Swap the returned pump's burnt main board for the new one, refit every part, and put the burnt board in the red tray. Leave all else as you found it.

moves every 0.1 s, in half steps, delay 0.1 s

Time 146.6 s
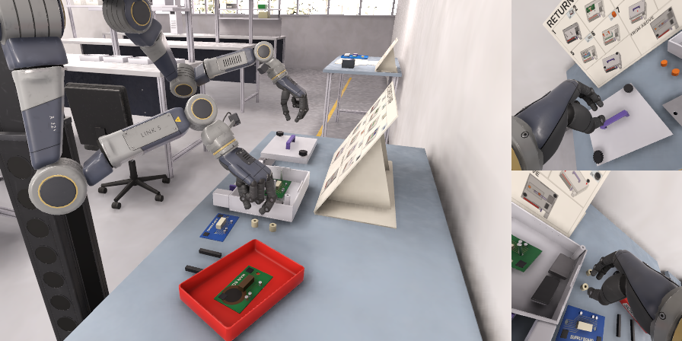C524 R501597417504600498591495460024t515528625i524566625m507566626r490540566l478539559e409573393 L533579537500600499405500532016t515468624i524438626m506438625r490460566l479461560e436552555

hold
hold
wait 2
R497500494 L499498494
hold
hold
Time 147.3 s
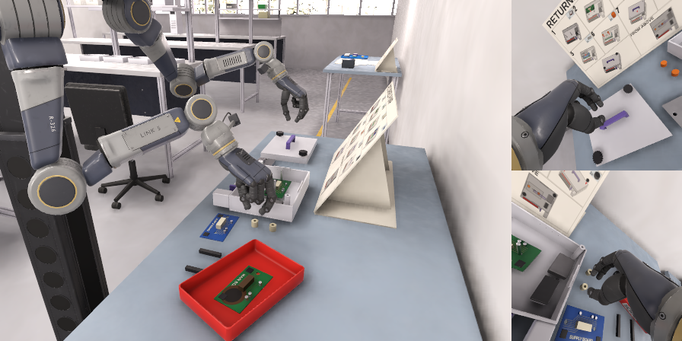C524 R501597417504600498591495460024t515528625i524566625m507566626r490540566l478539559e409573393 L533579537500600500405500532016t515468624i524438626m506438625r490460566l479461560e437552555

hold
R496514501
R496530501
R496540501
R498540498500502500500t500507500i500495500m500495500
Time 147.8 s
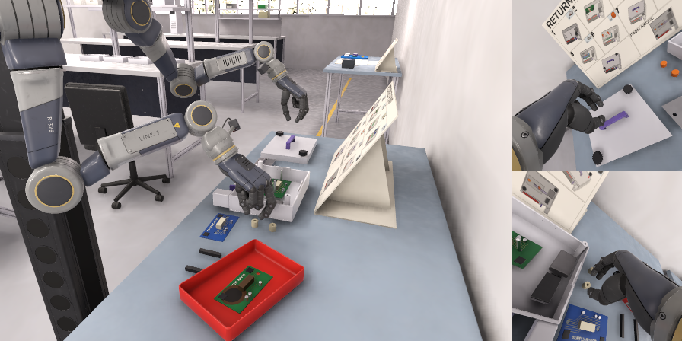C524 R501602417504600498591496460024t515528625i524566625m507566626r490540566l478539559e405573396 L533579537500600500405500532016t515468624i524438626m506438625r490460566l479461560e437552555

R498528498m500494500
R498516498500500500500t500507500i500495500m500494500
Rt500505500i500494500m500494500
Rt500504499i499498500m499498499
Rt500508497i499496499m499496498r500501499l500500499
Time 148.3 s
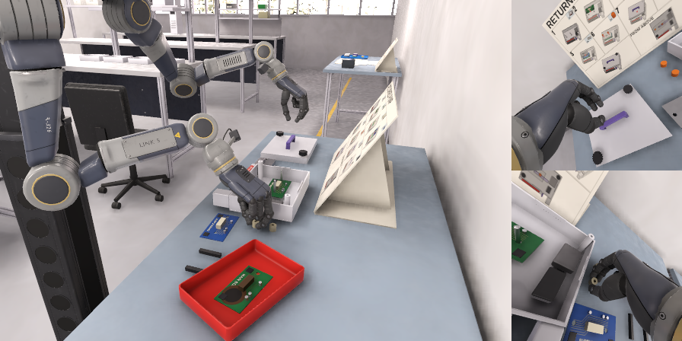C524 R501607417504600498591496459010t515535625i524559626m507559626r490540566l478539559e403573398 L533579537500600500405500532016t515468624i524438626m506438625r490460566l479461560e437552555

R498500498t501513495i498495498m499495497r500500497l501500497
Rt502513495i499494497
Rt502512496i499493497m500495498r500500497
Ri499492497m500495498r500500497l501501498
Rt501510497l501501498
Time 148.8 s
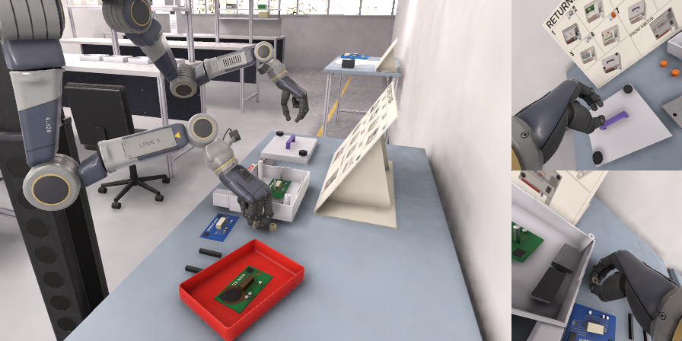C524 R501607417504600498591496459006t515538624i524560625m506558625r490540562l479539556e403573398 L533579537500600500405500532016t515468624i524438626m506438625r490460566l479461560e437552555

R498492498r500500497l500500498
R498454498r500501497l500500498
R500414500
R503400508t501511496r500501497l500501498
R508408525e604474442
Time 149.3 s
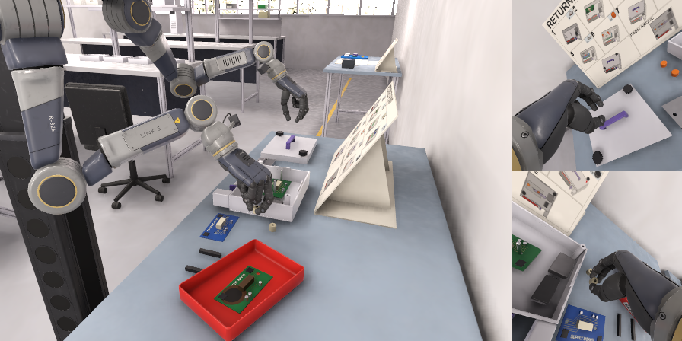C524 R501592418504600498591495459006t515537624i524559625m506558625r490541558l479540553e413572390 L533579537500600500405500532016t515468624i524438626m506438625r490460566l479461560e437552555

R518442558e614468464
R529476586r500501499l500501499e613464497
R533494600e605464523
R534496602e594464541
R533498600r499502499e582464553
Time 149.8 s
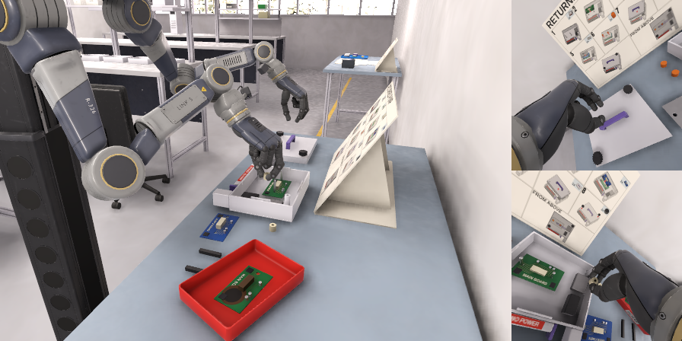C524 R509585440503600498591496459006t515537624i524559625m506558625r490542556l478542551e442563391 L533580537500600500405500532016t515468624i524438626m506438625r490460566l479461560e436552555

R533498600e571462561
R533498598e562458569
R530502594e551460571
R525524575
R517544552
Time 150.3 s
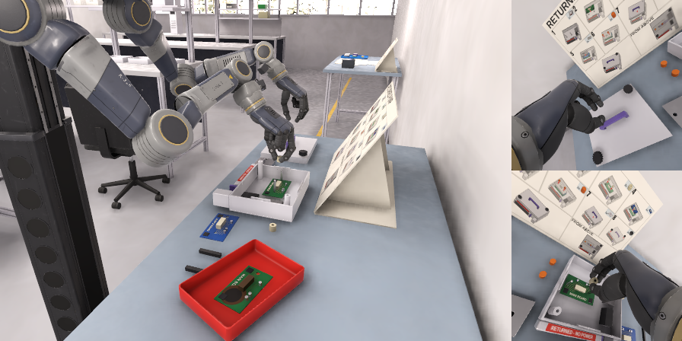C524 R518587466503600497591496459006t515537624i524559625m506558625r490543556l478542551e457553409 L533580537500600500405500532016t515468624i524438626m506438625r490460566l479461560e436552555

R508536525
R501516506
hold
hold
R498500498
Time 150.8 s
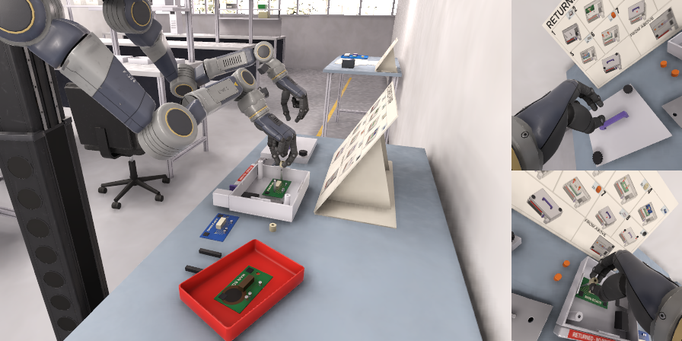C524 R519592469504600498591496459006t515537624i524559625m506558625r489543556l478542551e457552412 L533579537500600500405500532016t515468624i524438626m506438625r490460566l479461560e436552555

hold
hold
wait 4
R499498496
hold
hold
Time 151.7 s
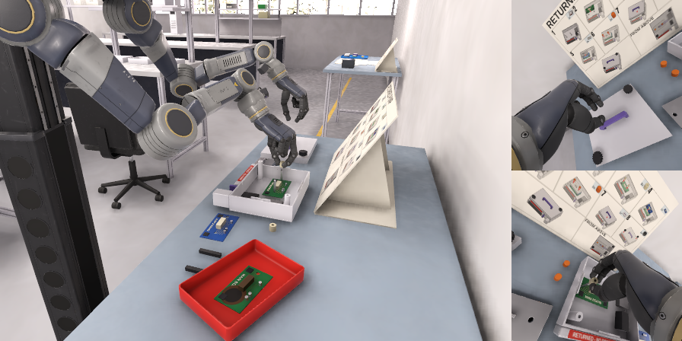C524 R520592469504600498591496459006t515537624i524559625m506558625r489543556l478542551e457552411 L533579537500600500405500532016t515468624i524438626m506438625r490460566l479461560e436552555

hold
R494504501
R492512503
R494516501
R498516498
R498522498
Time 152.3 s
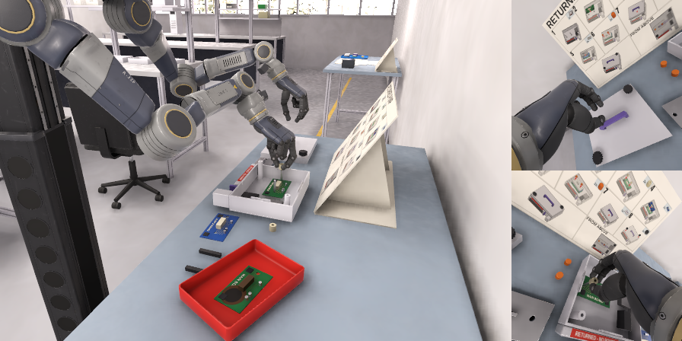C524 R519595470504600498591496459006t515537624i524559625m506558625r489543556l478542551e456553412 L533579537500600500405500532016t515468624i524438626m506438625r490460566l479461560e436552555

R498528498t502511497i498492498
R498530498
R498528498
R496518499
R498508498
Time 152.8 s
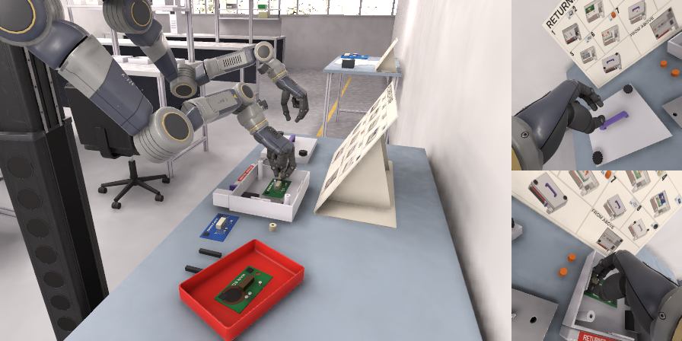C524 R519602470503600498591496459006t515537624i524559626m506558625r489543556l478542551e454555412 L533579537500600500405500532016t515468624i524438626m506438625r490460566l479461560e436552555

R497504496
R497504496
R498502498
Rt501509497i498492497m500497499
Rt501510497
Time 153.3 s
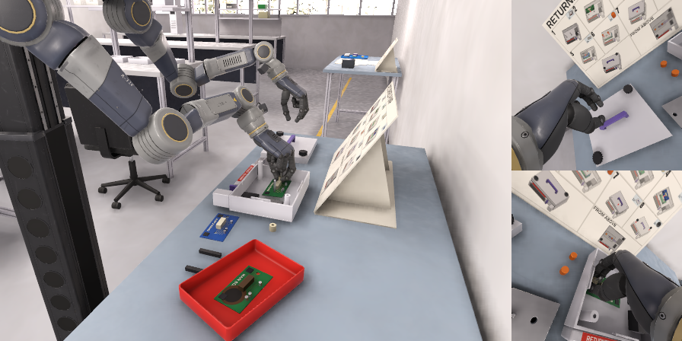C524 R519603470504600498591496459006t515537624i524559626m506558625r489543556l478542551e454555412 L533579537500600500405500532016t515468624i524438626m506438625r490460566l479461560e436552555

Ri498491497
hold
hold
Rt501506498i499496498m500498499
Rt501500500i500500499m500499500
Rt500498500i500502500m500502500
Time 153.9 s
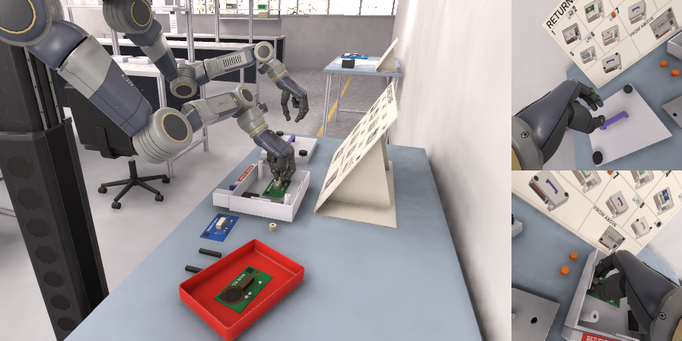C524 R519603470504600498591496459007t515537624i524560625m506558625r489543556l478542551e454555412 L533579537500600500405500532016t515468624i524438626m506438625r490460566l479461560e437552555

Rt500497500i500503500m500503500
Rt500496500i500504500m500505500
Rt500492500i500506500m500508500r500499502l500499501
Rt500491500i500506500m500506500r501496503l500500503
Rt500491500i500506500m500503500r500499505l500499503
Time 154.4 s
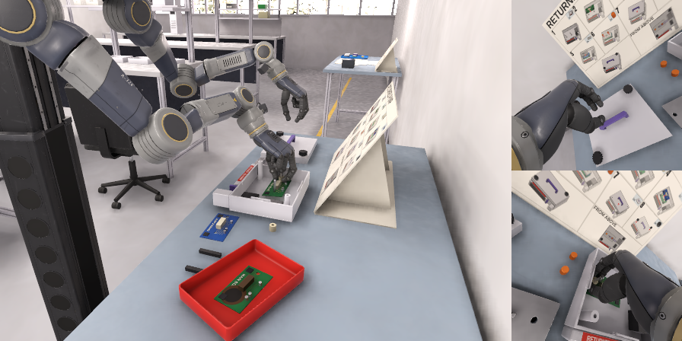C524 R519604470504600498591496459019t515531624i524565625m506565625r490543557l478541552e454555412 L533579537500600500405500532016t515468624i524438626m506438625r490460566l479461560e437552555

Rr500499503l501498506
Rt500499500i500499500r500501505
R498488498t500502500i500497500r500499505
R498470498r500499505
R500458498r500500502l500500502
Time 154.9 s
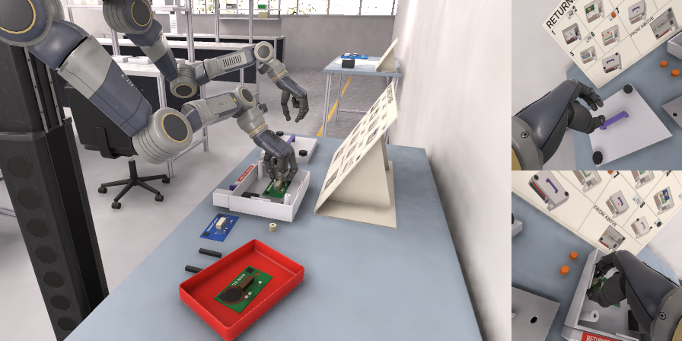C524 R519602470504600498591496459026t515526624i524567625m506566625r490540564l479539558e454555412 L533579537500600500405500532016t515468624i524438626m506438625r490460566l479461560e436552555

R500456498r500500501e514486498
R497446492500502500500e515486493
R495428483e514486489 L498498498
R493434459500506500500e506496475
R488464429500510500500e489514457
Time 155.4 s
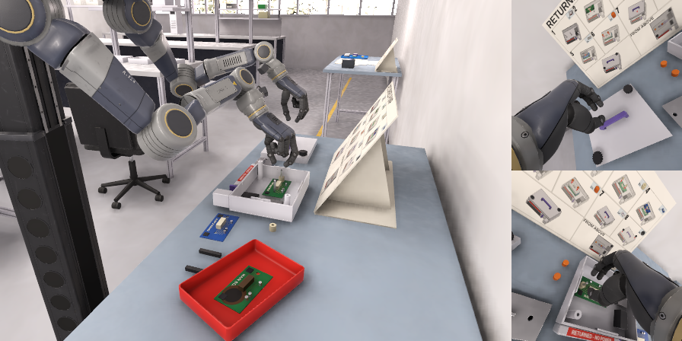C524 R519587468504600498591496458024t515527624i524566625m506566625r490540566l478539560e457552409 L533579537500600500405500532016t515468624i524438626m506438625r490460566l479461560e436552555

R484492407500512500500e472528444
R483500399500512500500e466528441
R483500399500514500500
R484500403500514500500
R484500403498514500500
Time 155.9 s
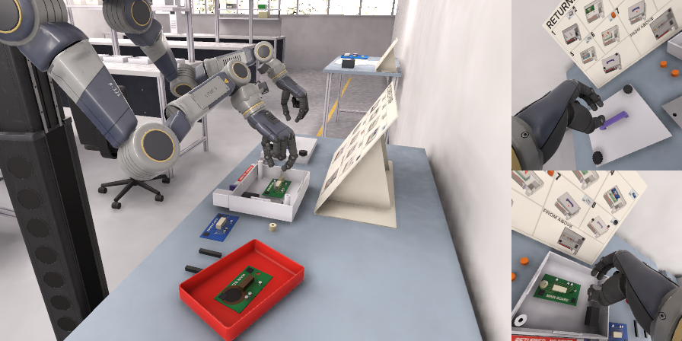C524 R515584443504600499585496448024t515527624i524566625m506566625r490540566l478539560e447560394 L533579537500600500405500532016t515468624i524438626m506438625r490460566l479461560e436552555

R484500403498512500500
R484504403500512500500e453518461
R484512405500514500500
R487532425500512500500
R493562459
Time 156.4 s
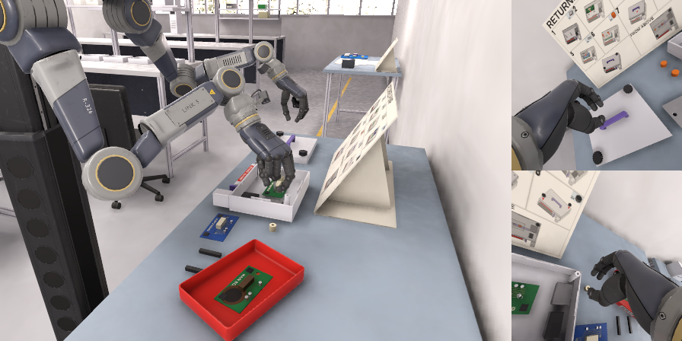C524 R511586417504600498578496438024t515527624i524566625m506566625r490540566l478539560e432566386 L533579537500600500405500532016t515468624i524438626m506438625r490460566l479461560e436552555

R495564485
R497536496498500500500
R500510500
R498502500
hold
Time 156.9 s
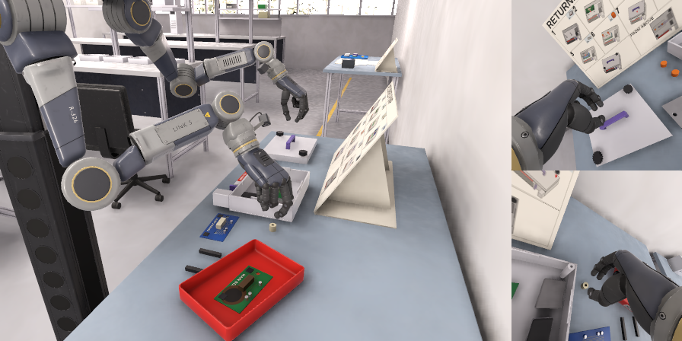C524 R511597414503600497577496437024t515527624i524566625m506566625r490540566l478539560e427568387 L533579537500600500405500532016t515468624i524438626m506438625r490460566l479461560e437552555

hold
hold
hold
R499514496
R501530496
R501540496
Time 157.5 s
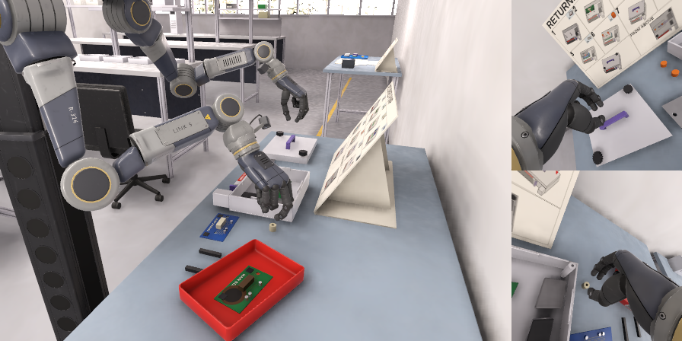C524 R511600414503600497577496437024t515527624i524566625m506566625r490540566l478539560e426569387 L533579537500600500405500532016t515468624i524438626m506438625r490460566l479461560e436552555

R499540496t500503500i500497500m500496500
R498528498t500504500i500496500
R498516500m500495500
R498506498t500504500i500496500m500495500
Rt500503500i500496500m500495500
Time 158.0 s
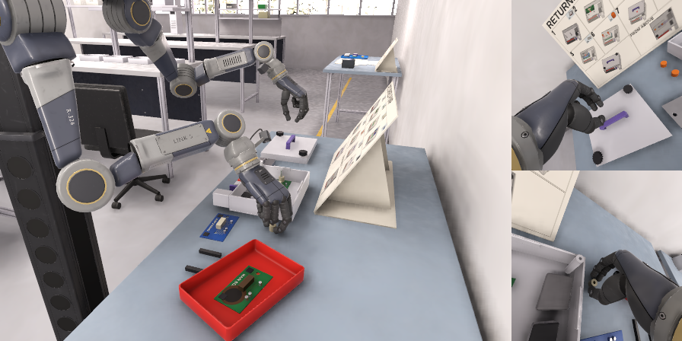C524 R511607413503600497577496437016t515531624i524562625m506561625r490540566l478539560e423569388 L533579537500600500405500532016t515468624i524438626m506438625r490460566l479461560e436552555

R498498498t500503500i500496500m500495500
Rt500504500i500496500
hold
Ri500499499m500499499
Rt501507498i499498499m500497498r500500498l501500498
Rt501512496i499495498m500494497r500500497
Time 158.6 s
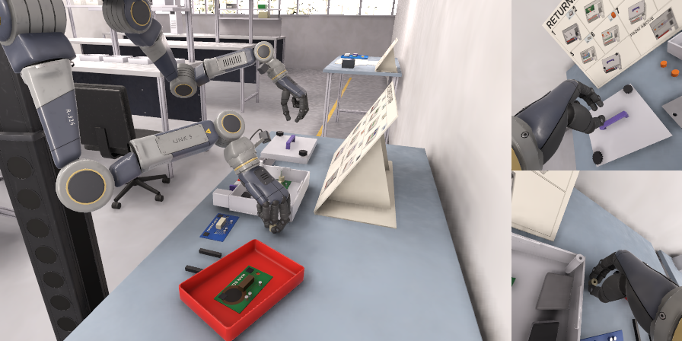C524 R511607413503600497577496437009t515534625i524558625m506557625r490540566l478539560e423569388 L533579537500600500405500532016t515468624i524438626m506438625r490460566l479461560e437552555

R498492498l501501497
R498456498t501511496i499493498m500494498r500500497l501500497e518492489
R498418500m500494498r500500497e536486484
R499402504l500500498e548480486
R499408518r500500497l500500498
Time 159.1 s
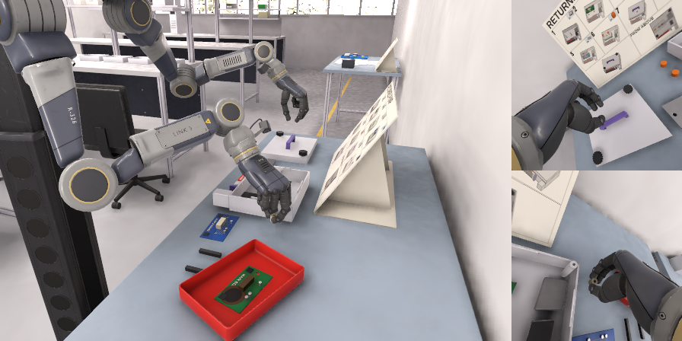C524 R511595414504600497577495437007t516535624i524558625m506556625r490540561l479539556e429567386 L533579537500600500405500532016t515468624i524438626m506438625r490460566l479461560e437552555

R502440550
R506474582r500501497l500501498
R506492596
R505498601
R505500599r500501498l500501498e556470553
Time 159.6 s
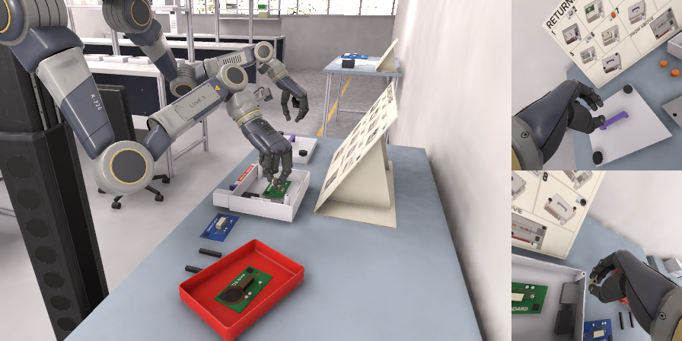C524 R513584432503600497577496437007t516535624i524558625m506556625r490541558l478540553e446561394 L533579537500600500405500532016t515468624i524438626m506438625r490460566l479461560e436552555

R504504595e550470554
R504524572
R502542548r499502499l500501499
R500534524
R497516509
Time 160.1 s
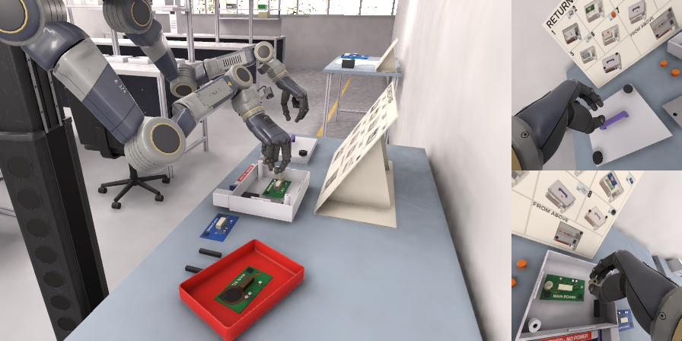C524 R514590452503600497577496437007t516535624i524558625m506556625r490542556l478542551e452557405 L533579537500600500405500532016t515468624i524438626m506438625r490460566l479461560e436552555

hold
hold
hold
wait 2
R496506501
R494514501
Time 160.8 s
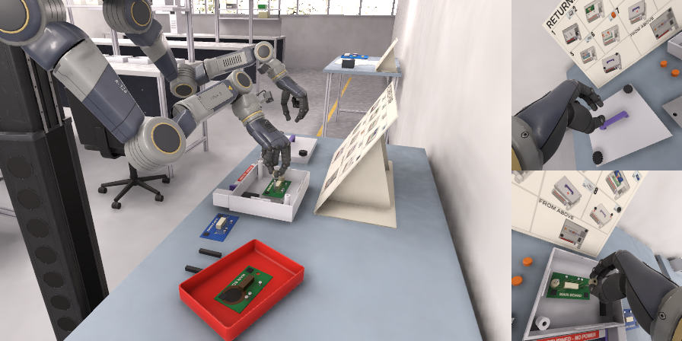C524 R514592453503600497577496437007t516535624i524558625m506556625r490543556l478542551e452557405 L533579537500600500405500532016t515468624i524438626m506438625r490460566l479461560e436552555

R494518501
R496518499
R498522498
R498528498
R498530498
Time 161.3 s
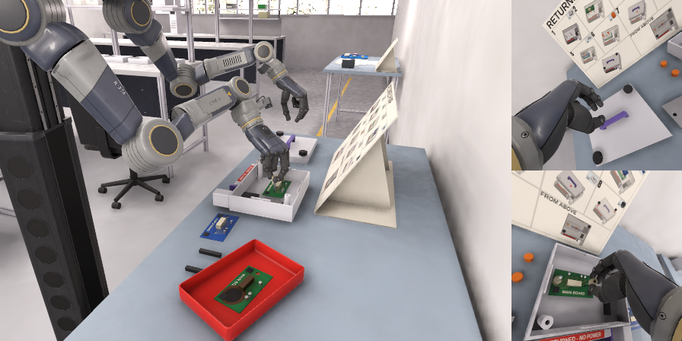C524 R514597453503600497577496437007t516535624i524558625m506556625r490543556l478542551e450559405 L533579537500600500405500532016t515468624i524438626m506438625r490460566l479461560e436552555

R498528498
R498518498
R498508498
R498504498
R498504498
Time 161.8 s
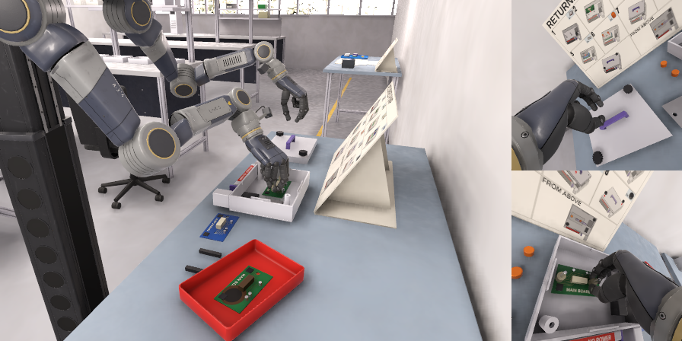C524 R514603453503600497577496437007t516535624i524558625m506556625r490543556l478542551e449559405 L533579537500600500405500532016t515468624i524438626m506438625r490460566l479461560e436552555

hold
hold
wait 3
Rt500505498i499497499m500497498
Rt500501500i500499500m500499500
Rt500499500i500502500m500502500
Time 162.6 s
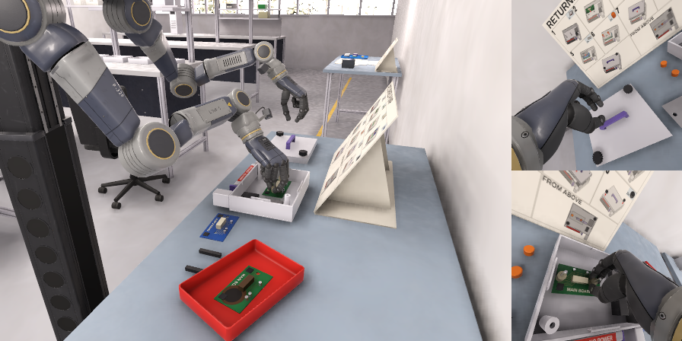C524 R514603453503600497577496437008t516534624i524558625m506556625r490543556l478542551e448560405 L533579537500600500405500532016t515468624i524438626m506438625r490460566l479461560e436552555

Rt500497500i500503500m500503500
Rt500496500i500504500m500504500
R498500498t500494500i500507500m500509500r500499502l500499501
Rt500496500i500508500m500509500r501496504l501497503
Rt500497500i500508500m500506500r500499505l500498504
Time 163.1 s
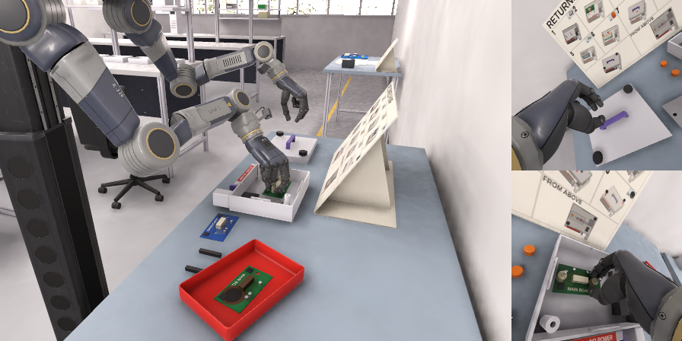C524 R513603454503600497577496437020t515529624i524562624m506565625r490542557l478541552e448560405 L533579537500600500405500532016t515468624i524438626m506438625r490460566l479461560e436552555

Ri500508501r500499503l501498506
Rt499498501m500499500r500501505
R499490496t499497501i500508502l501500504
R499474496i501508502
R500462498t500499500i501503501r500500502l500500502
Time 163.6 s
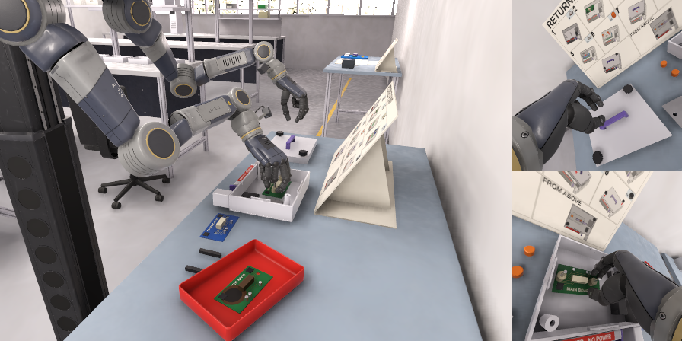C524 R514601454503600497577496437027t515526625i523571626m506566625r490541564l479539558e449559405 L533579537500600500405500532016t515468624i524438626m506438625r490460566l479461560e437552555

R498458498t500501500i500497500
R493444495t500503500i500498500r500499502e515488493
R485426486500498500500t501508498i499496499m500497499r500499500l501500499e516488487
R470434467500490500500t500503500m500499500r500499501l501500500e495504468
R450466442500482500500t500499500i500497500e456528445
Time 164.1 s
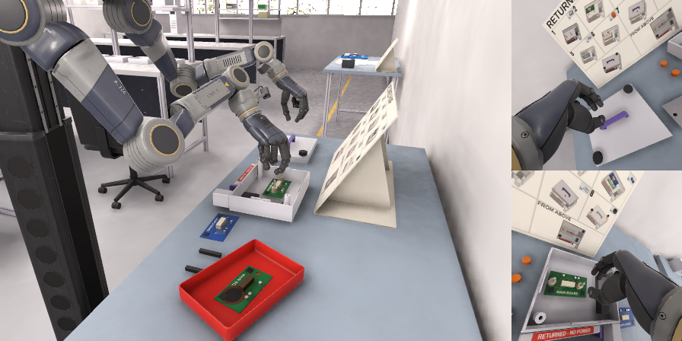C524 R511585450504600498579496439019t515532624i523567625m506564625r490540565l479539559e451558402 L533579537500600500405500532016t515468624i524438626m506438625r490460566l479461560e436552555

R434492424500480500500e424544434
R428500421500478500500e400546438
R430502425498478500500e383544457
R436502432498480500500e359544496
R441502439500482500500e335540546
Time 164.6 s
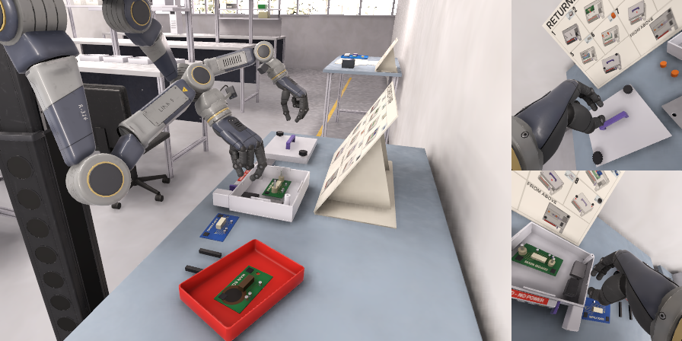C524 R493585430504600498590495456022t515528624i524566626m506565625r490540566l479539559e421570390 L533579537500600500405500532016t515468624i524438626m506438625r490460566l479461560e436552555

R451502450500484500500
R460504458500486498500e356500622
R465508459498486498500e383480611
R468526465496488501500e407470585
R477558473e426466563
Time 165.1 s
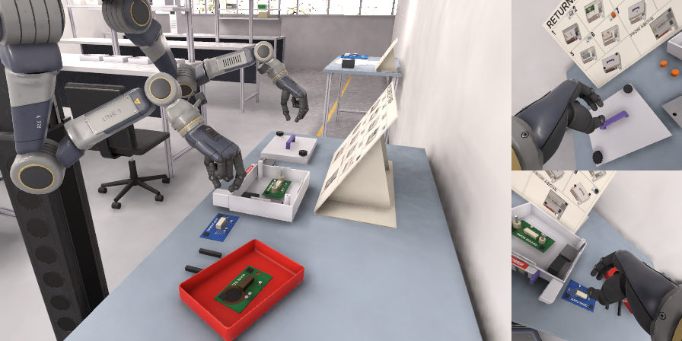C524 R483587419505600499595495469022t515528624i524566626m506565625r490540566l479539559e385570416 L533579537500600500405500532016t515468624i524438626m506438625r490460566l479461560e437552555

R485570486e448474539
R493544495
R497514496
R498502498
hold
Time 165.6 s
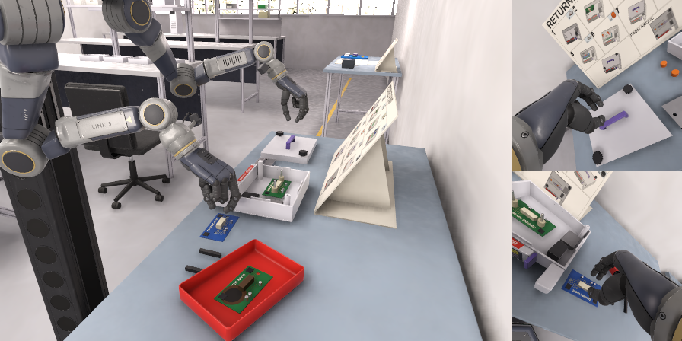C524 R481597417505600498595495469022t515528624i524566626m506565625r490540566l479539559e378566422 L533579537500600500405500532016t515468624i524438626m506438625r490460566l479461560e437552555

hold
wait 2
R500514498
R500530500
R498540500
R498540498t500504500i500495500m500496500
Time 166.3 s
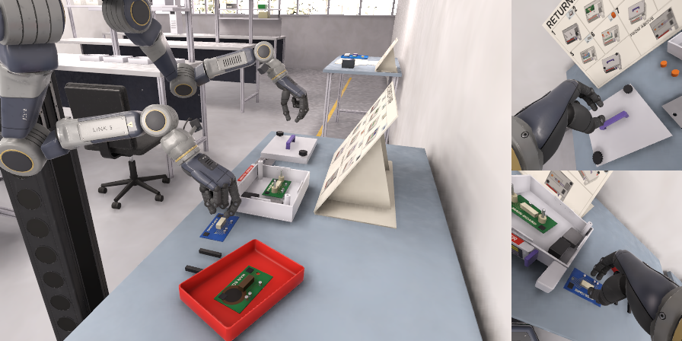C524 R481602418505600498595495469022t515528624i524566626m506565625r490540566l479539559e376565422 L533579537500600500405500532016t515468624i524438626m506438625r490460566l479461560e437552555

R498530498t500505500i500494500m500495500
R498516498i500494500
Rt500505500i500494500m500495500
Rt500504500i500494500m500495500
Rt500504500i500499500m500495500
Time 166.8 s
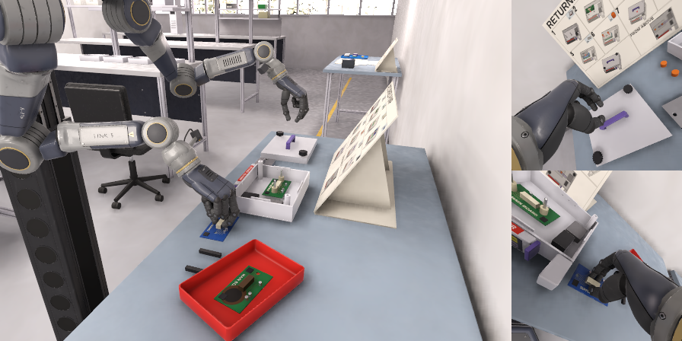C524 R481607418505600498595495469010t515534625i524558626m507559626r490540566l479539559e376565423 L533579537500600500405500532016t515468624i524438626m506438625r490460566l479461560e437552555

Rt500503499i500497499m500499499
R498502498t501507497i499496498m500498498r500501498l500500499
Rt501511496i499493497m499496497r500500497l500500497
Rt501512496
Rr500500497
Rr500500497l501501497
